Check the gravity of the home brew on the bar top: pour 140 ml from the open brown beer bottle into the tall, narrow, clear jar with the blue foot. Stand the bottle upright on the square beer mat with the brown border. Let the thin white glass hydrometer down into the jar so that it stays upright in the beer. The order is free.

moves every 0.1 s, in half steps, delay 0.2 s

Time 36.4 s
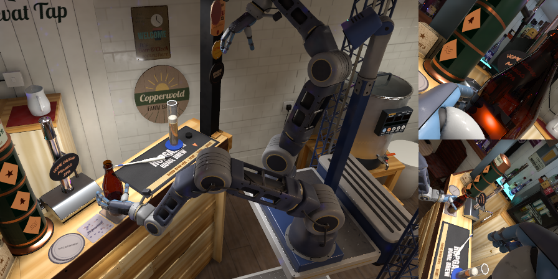C537 R527609521500600500404500473080t513490603i518589604m503590605r489590602e592604476 L418716457456498590590500544081t513511603i518411604m503410605r489410602e506653416

hold
hold
hold
hold
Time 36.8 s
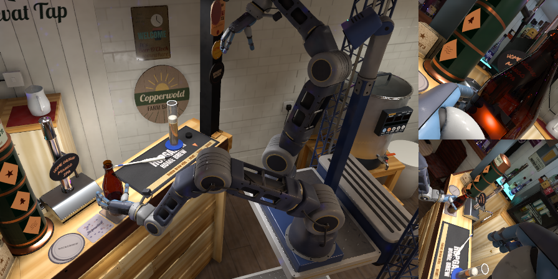C537 R527608521500600500404500473080t513490603i518589604m503590605r489590602e592604476 L418716457456498590590500544081t513511603i518411604m503410605r489410602e506653416

hold
hold
hold
hold
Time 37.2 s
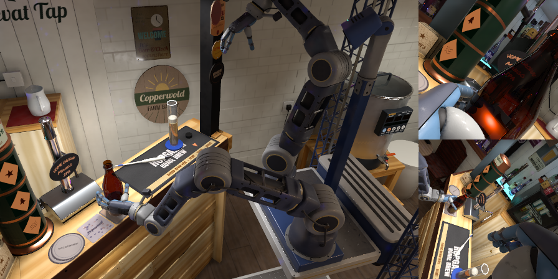C537 R527608521500600500404500473080t513490603i518589604m503590605r489590602e592604476 L418716457456498590590500544081t513511603i518411604m503410605r489410602e506653416

hold
hold
hold
hold
